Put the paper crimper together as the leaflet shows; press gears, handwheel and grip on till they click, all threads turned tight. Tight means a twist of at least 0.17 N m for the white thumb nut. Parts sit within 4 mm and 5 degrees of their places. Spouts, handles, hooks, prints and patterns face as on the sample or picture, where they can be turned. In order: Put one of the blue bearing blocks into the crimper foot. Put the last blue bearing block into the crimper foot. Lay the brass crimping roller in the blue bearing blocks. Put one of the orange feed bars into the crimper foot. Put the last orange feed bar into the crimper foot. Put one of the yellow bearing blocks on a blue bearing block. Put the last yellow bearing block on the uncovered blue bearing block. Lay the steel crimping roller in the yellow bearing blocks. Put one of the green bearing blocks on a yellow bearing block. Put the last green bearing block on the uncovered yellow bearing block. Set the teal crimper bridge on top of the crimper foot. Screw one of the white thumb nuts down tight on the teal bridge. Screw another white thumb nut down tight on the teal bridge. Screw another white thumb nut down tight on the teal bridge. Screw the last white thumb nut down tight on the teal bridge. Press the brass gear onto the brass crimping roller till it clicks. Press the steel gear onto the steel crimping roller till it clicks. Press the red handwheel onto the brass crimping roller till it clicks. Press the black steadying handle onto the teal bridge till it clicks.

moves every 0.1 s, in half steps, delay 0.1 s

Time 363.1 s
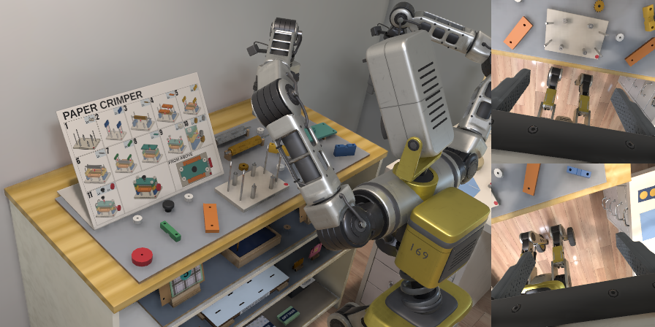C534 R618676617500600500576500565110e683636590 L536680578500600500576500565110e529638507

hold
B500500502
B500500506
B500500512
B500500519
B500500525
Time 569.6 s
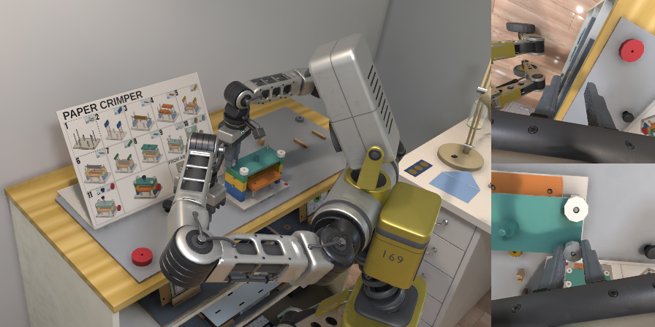C534 R512725576500600500451500413022e573673614 L493715495500600500418500557033e491669423

R500500500500498500510
R500500500500498500509
hold
hold
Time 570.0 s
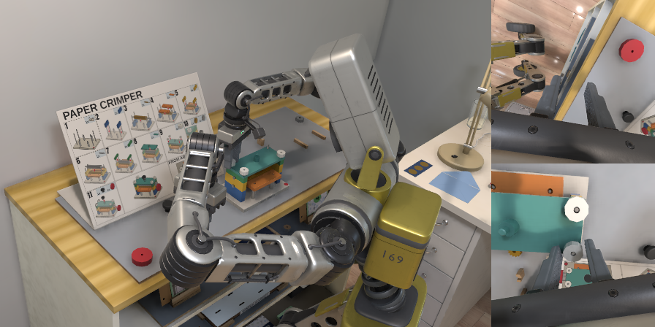C534 R512725576500600500451500413031e573673614 L493715495500600500418500557033e491669423

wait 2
R500490500500498500500
R502478505500496500500
R507470525500492500500
R513472547500486500509
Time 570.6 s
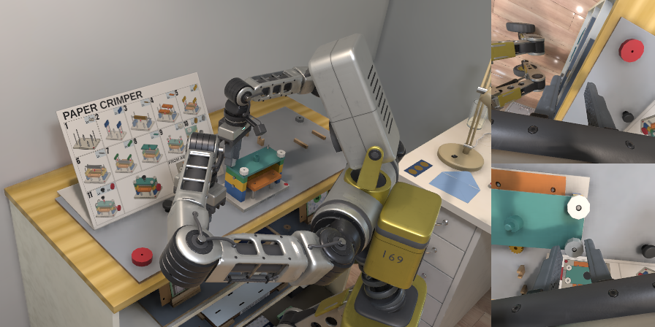C534 R513721578500600500454500411031e575671615 L493715495500600500418500557033e491669423

R522486572500478500500
R527502592500472500500
R529516601500470500500e559516525
R530522604500468500500
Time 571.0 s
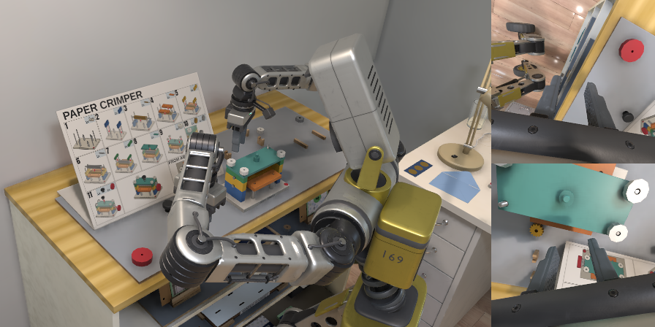C534 R518721596500600500472500404040e586674620 L493715495500600500418500557033e491669423

R529522601500468500500
R529524601501468498500
R529524601502468501500
R529524601502468501500
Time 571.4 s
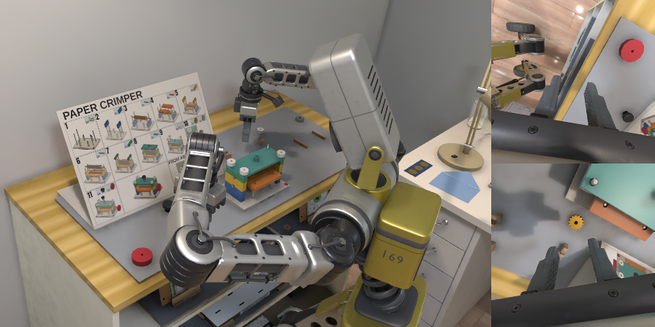C534 R524726619500600500496500400040e596679623 L493715495500600500418500557033e491669423

R529522601500468500500
R529524601500468500500
R529522601502466501500
R531522602503466499500e506504500
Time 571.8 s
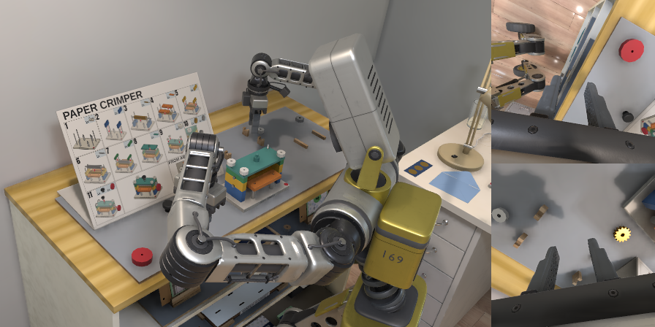C534 R531731641500600499520500402040e601682624 L493715495500600500418500557033e491669423

R529522601502468501500e496500500
R526524598502468501500
R524526586500472500500
R520526571500476500500
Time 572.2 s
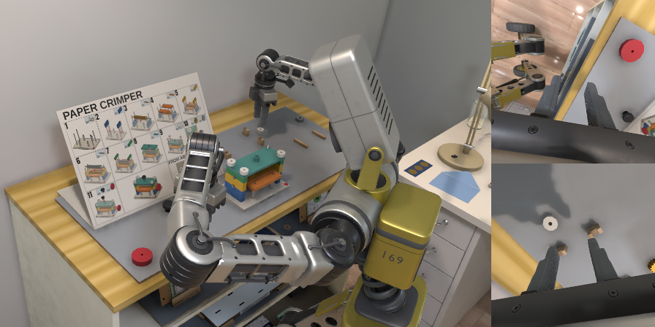C534 R537736662500600499542499409040e598684624 L493715495500600500418500557033e491669423

R512524544502484501500
R504518521
hold
hold
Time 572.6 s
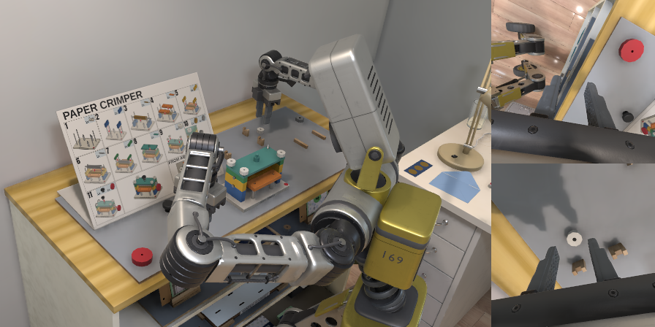C534 R539740669500600500548500412040e596685624 L493715495500600500418500557033e491669423

R498500499
hold
R500502500
R499510497500498500500
R499520497
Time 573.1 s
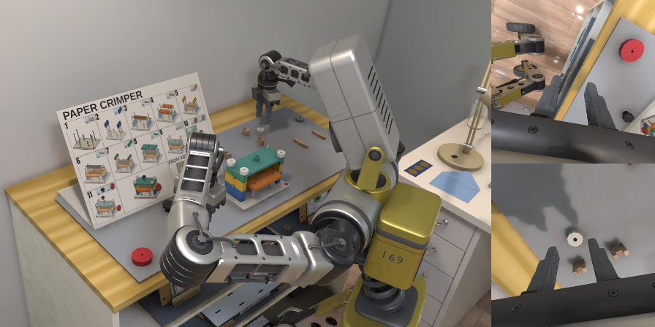C534 R539742668500600500549500413040e596686624 L493715495500600500418500557033e491669423

R499530497
R502536496
R502534496
R500528500
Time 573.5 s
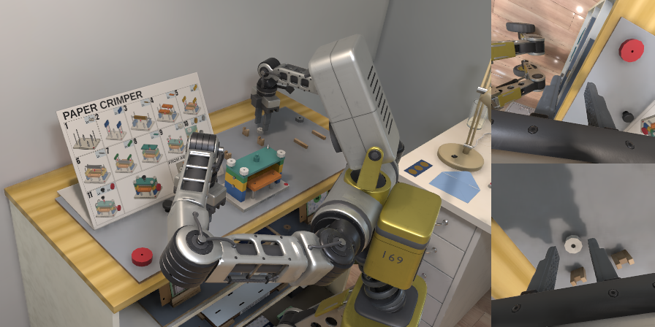C534 R539748668500600500549500413040e596688624 L493715495500600500418500557033e491669423

R500522500
R500516500
R500508500
hold
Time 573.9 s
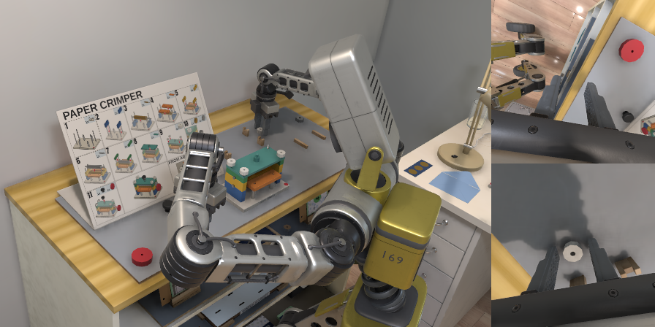C534 R539752668500600500549500413040e596690624 L493715495500600500418500557033e491669423

hold
R500500500500500500460
hold
hold
hold
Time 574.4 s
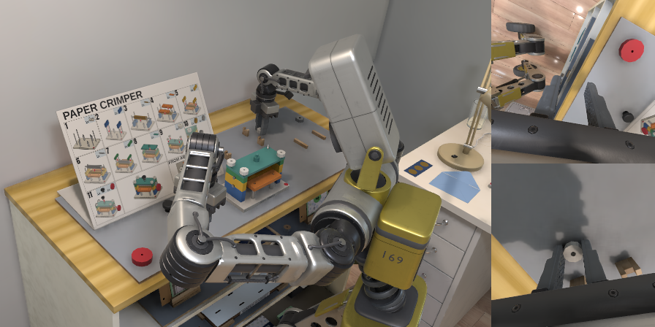C534 R539752668500600500549500413024e596690624 L493715495500600500418500557033e491669423

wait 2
R500490500
R500478496500498500500
R501464481500494500500
R500456463500488500500
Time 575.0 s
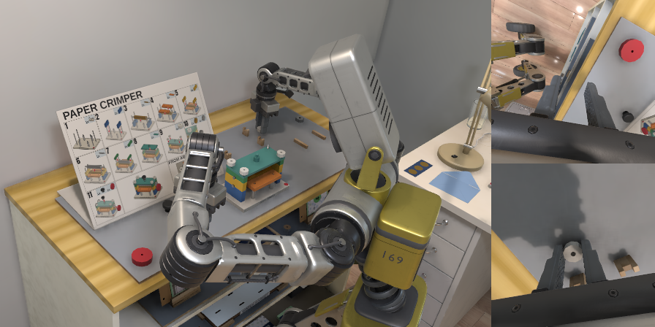C534 R539749667500600500550500413024e598688624 L493715495500600500418500557033e491669423

R500454439500482500500
R501456420498478499500
R501456409498476499500
R500458407498474499500
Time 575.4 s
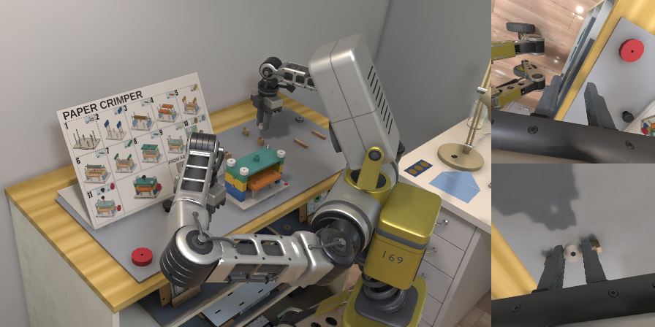C534 R539738650500600501564501423024e607685625 L493715495500600500418500557033e491669423

R500458407498474499500
R501458405498474499500
R501458405498474499500e512486498
R501458405498474499500e501480498
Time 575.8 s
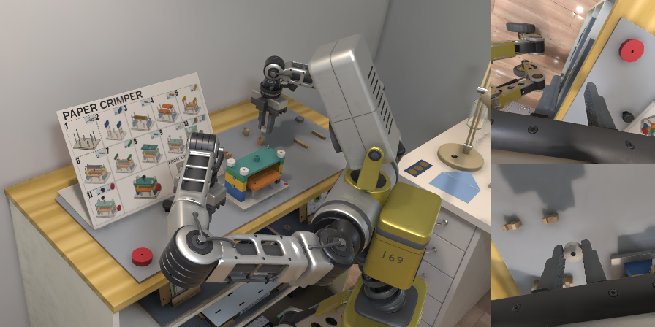C534 R539729632500600501576501435024e611683624 L493715495500600500418500557033e491669423

R501458405498474499500
R502460408498474499500
R502464414498476499500
R500468424498480499500
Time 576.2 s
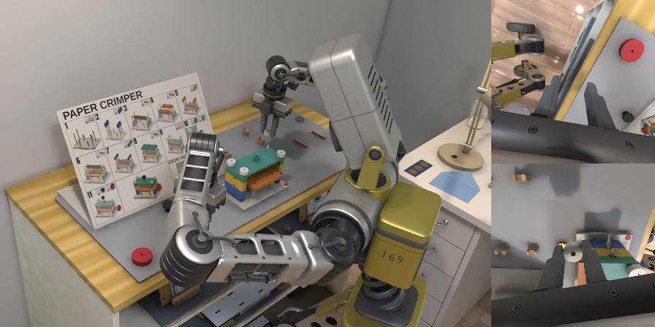C534 R540720612500600500587501451024e609679624 L493715495500600500418500557033e491669423

R500480448498486499500
R500492470500492500500
R499498487500496500500
hold
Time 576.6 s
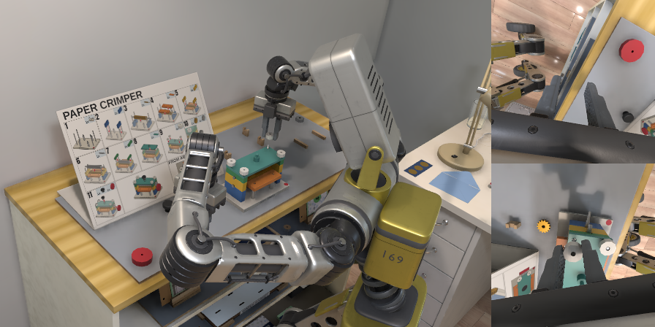C534 R540717602500600500591500460024e607678624 L493715495500600500418500557033e491669423

hold
hold
R499508502
R499518502
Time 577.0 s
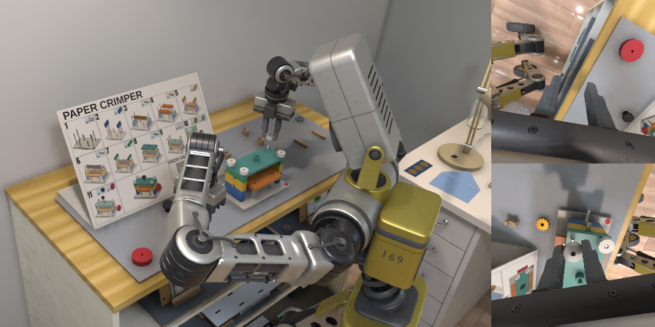C534 R540717602500600500591500460024e607678624 L493715495500600500418500557033e491669423

R499522502
R501522503
R502522501
R500520500
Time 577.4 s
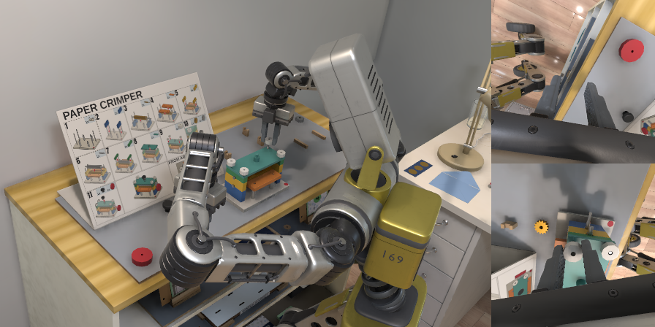C534 R540723602500600500591500460024e607680624 L493715495500600500418500557033e491669423

R500516500500502500500
R500512500
hold
hold
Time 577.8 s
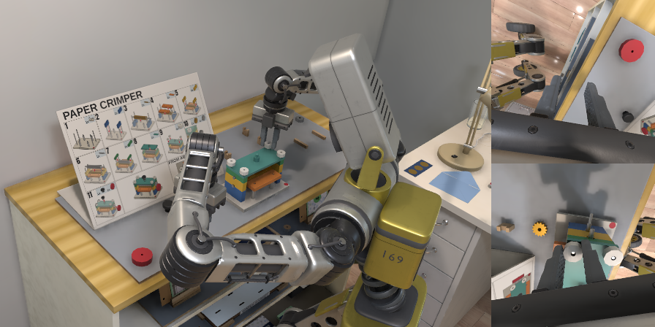C534 R540724602500600500591500459024e608681624 L493715495500600500418500557033e491669423

R500502500500544500500
R500502500500590500500e503492499
R500502500498608499500
R500502500498610499500
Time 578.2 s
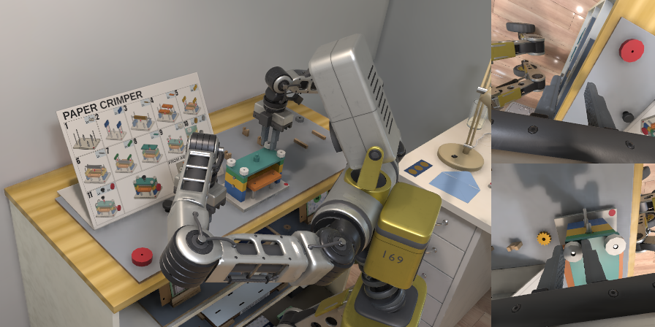C534 R540724602500600500558500418024e608679624 L493716495500600500418500557033e491669423

R499502502500608500500
R499502502500608500500
R499502502500610500500e503490499
R499502502500610500500
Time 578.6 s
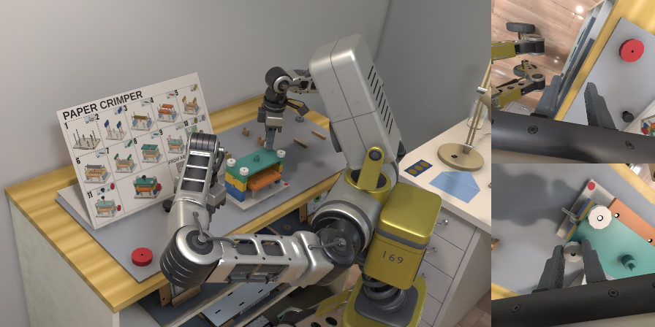C534 R540724602500600500470500405024e608679624 L493715495500600500418500557033e491669423

R499502502500608500500
R499502502500608500500
R499502502499610502500
R501502503499610502500
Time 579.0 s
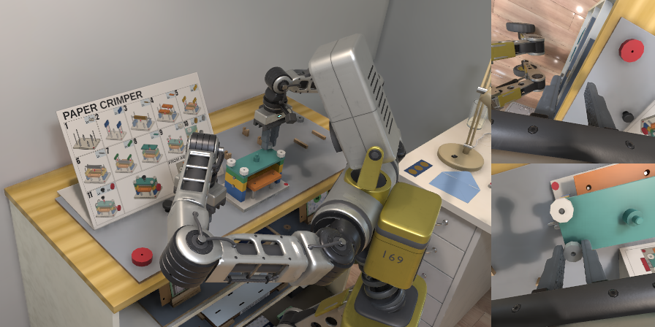C534 R540725602500600500415500448024e608678624 L493715495500600500418500557033e491669423

R500502504500608500500e503494499
R500502504500608500500
R500502504500610500500
R501502503500610500500
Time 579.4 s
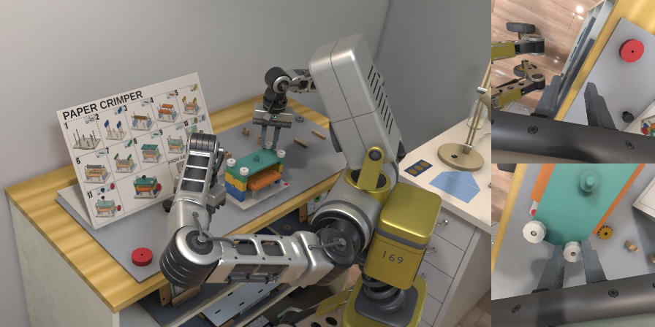C534 R539725602500600500407500536024e608678624 L493715495500600500418500557033e491669423

R501502503500610500500e504494500
R501502503500602500500
R503502503500564500500
R503502503500514500510
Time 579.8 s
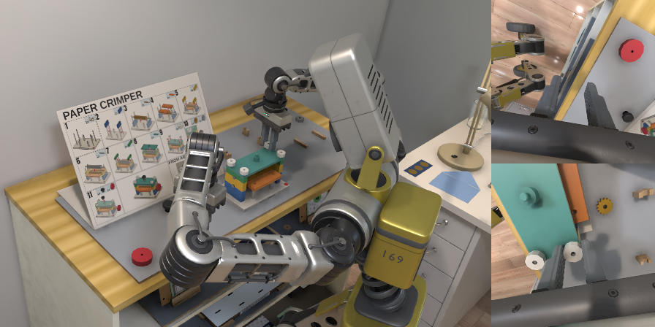C534 R539725602500600500441500581024e608677624 L493715495500600500418500557033e491669423

R503502503500458500509
R501502503499412502500
R500500500499392502500e503498499
R500500500500390500500
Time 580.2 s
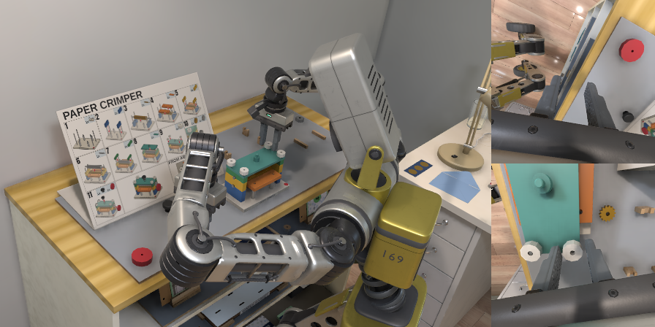C534 R540725602500600499408500540033e609677624 L493716495500600500418500557033e491669423

R498498499502390501500
R500500500502388501500
R500500500500388500500
R500500500500390500500
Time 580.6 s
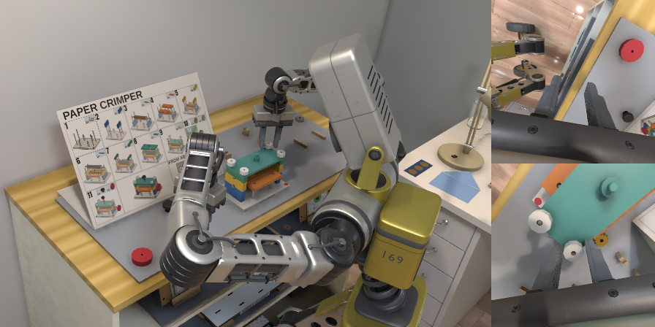C534 R540725602500600500409500459033e608678624 L493715495500600500418500557033e491669423

R500500500500390500500e500500500
R500500500500390500500
R500500500499390502500
R500500500499390502500
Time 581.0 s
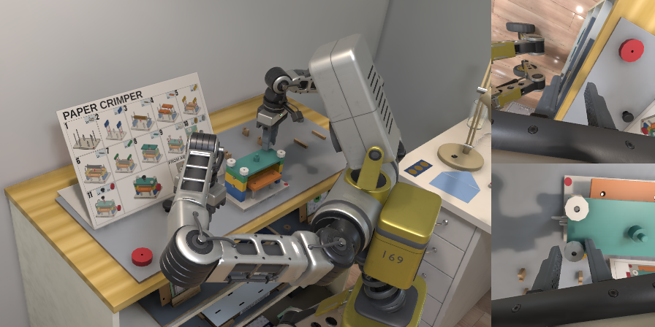C534 R540725602500600500469500405033e608679624 L493715495500600500418500557033e491669423

R500500500500390500500e500498500
R500500500502390501500
R500500500502388501500
R500500500500388500500
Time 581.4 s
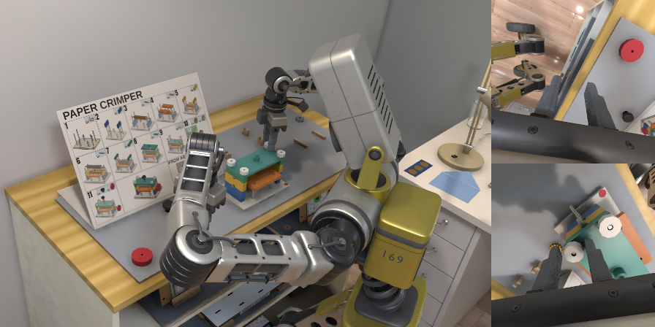C534 R540725602499600500549500413033e608680624 L493715495500600500418500557033e491669423

R500500500500390500500
R500500500500390500500e500500500
R500500500500390500500
R500500500500390500500
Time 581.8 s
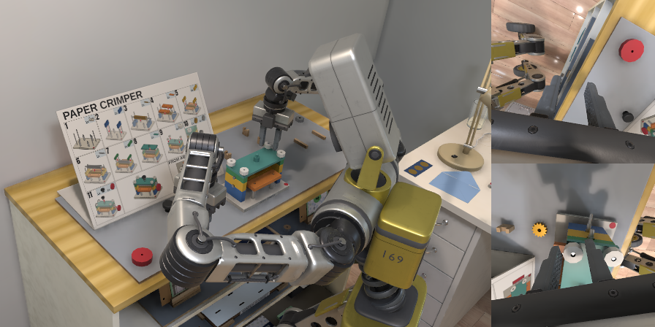C534 R540725602500600500599500488033e608680624 L493715495500600500418500557033e491669423

R500500500500390500500
R500500500500390500500
R500500500500390500500e500500500
R500500500500388500500
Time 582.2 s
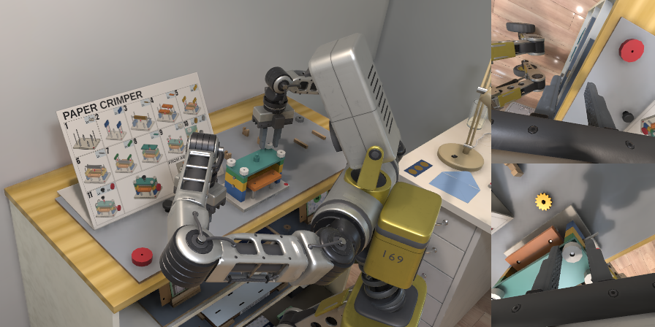C534 R540725602500600500576500565033e608681624 L493716495500600500418500557033e491669423

R500500500502388501500
R500500500502390501500
R500500500500390500500e498496499
R500500500500398500500
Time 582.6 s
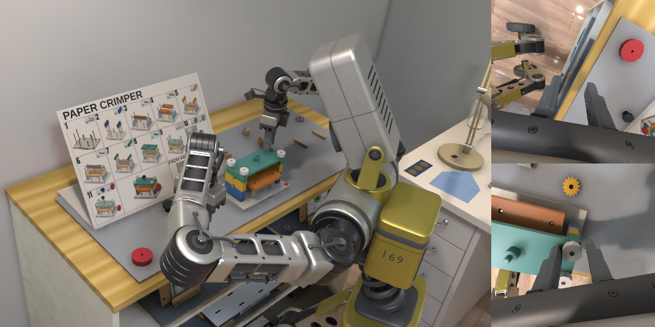C534 R540725602500600500513500599033e608682624 L493715495500600500418500557033e491669423

R500500500500436500500
R500500500500484500468
R500500500500542500500
R500500500500588500500
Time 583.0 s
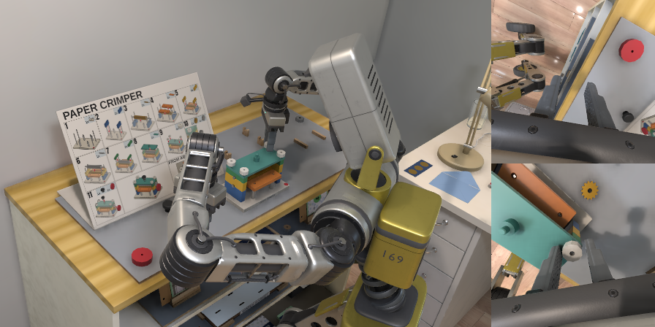C534 R540725602500600500498500600033e608682624 L493715495500600500418500557033e491669423

R500500500500608500500
R500500500500610500500e503492499
R500500500500610500500
R501500503498610499500
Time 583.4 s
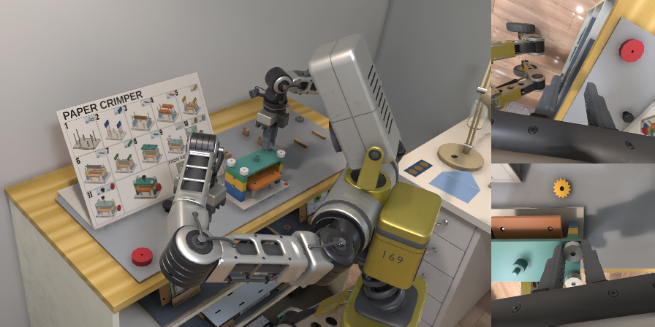C534 R539725602499600500572500570023e608681624 L493716495500600500418500557033e491669423

R501500503498610499500
R501500503501612498500
R501500503501612498500e498494499
R501500503500610500500
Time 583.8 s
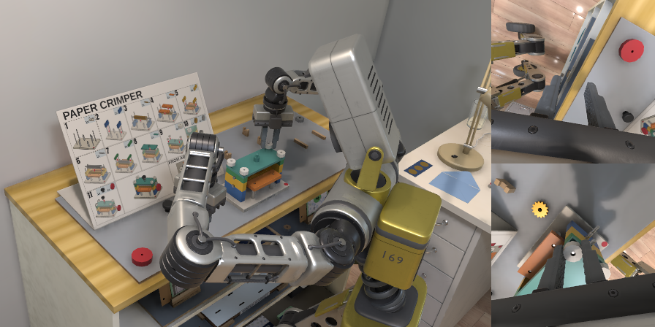C534 R539725602499600500599501483023e608681624 L493715495500600500418500557033e491669423

R501500503501610498500
R501500503499612497500
R501500503498612499500e501490498
R501500503498612499500
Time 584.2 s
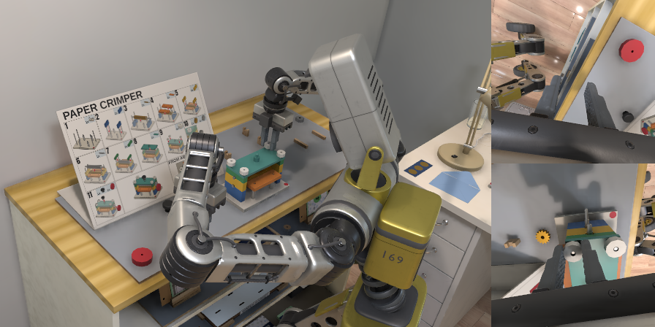C534 R539725602499600500554501416023e608680624 L493715495500600500418500557033e491669423

R501500503498610499500
R501500503498610499500
R501500503498612499500
R501500503498612499500
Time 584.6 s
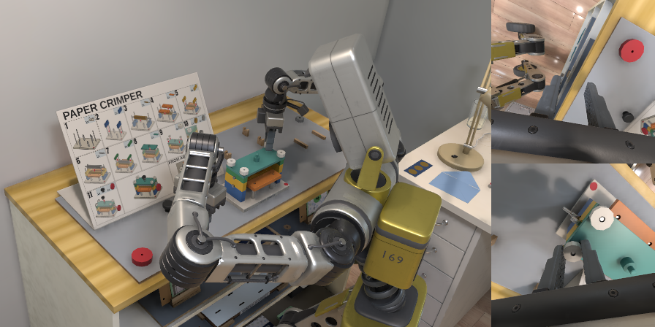C534 R539725602500600501484501401023e608679624 L493715495500600500418500557033e491669423

R501500503497610501500e505490498
R501500503497610501500
R501500503499612502500
R501500503500612500500
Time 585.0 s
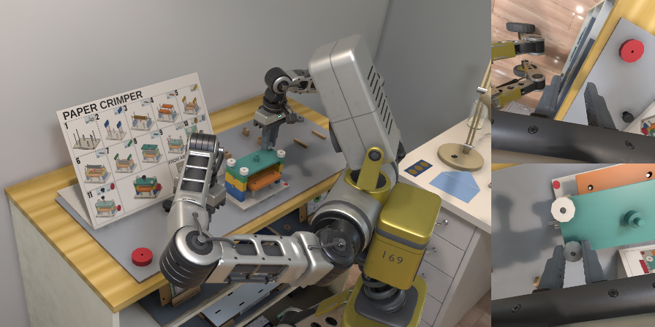C534 R540725602500600500411500454023e608678624 L493715495500600500418500557033e491669423

R501500503500610500500
R501500503499610502500
R501500503500612500500e504494500
R501500503500612500500
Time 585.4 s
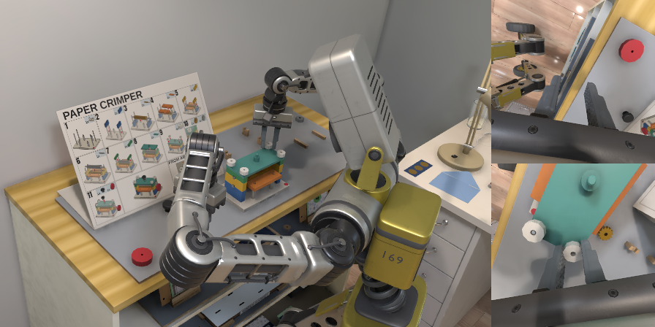C534 R540725602500600500403500525023e608678624 L493715495500600500418500557033e491669423

R501500503500610500500
R501500503500604500500
R501500503500566500500
hold
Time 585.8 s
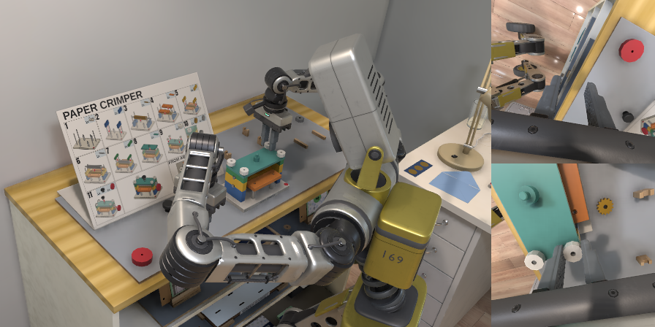C534 R539725602500600500441500581023e608677624 L493715495500600500418500557033e491669423

hold
R501500503500500500500
R501500503500492500510
R501500503500454500500e503494499
